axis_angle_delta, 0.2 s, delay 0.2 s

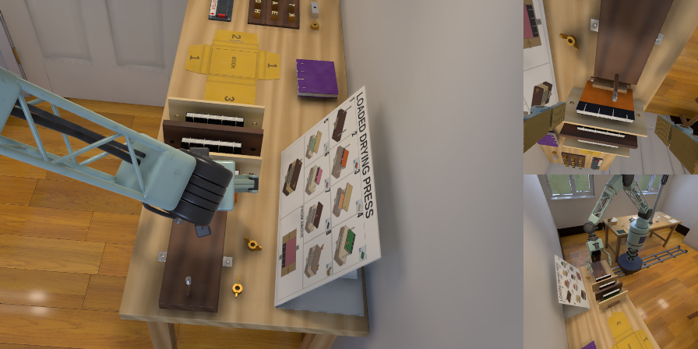R 520 -833 164, 60 3 -80, -6 100 -1, 160. Base. Camera -70 -893 995, 60 -6 -80, 3 -100 10

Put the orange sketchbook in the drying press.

position: 0.9 -0.5 -2.6; rotation: 0.05 -0.73 -0.69 6.4
base: 0.0 0.0 0.0
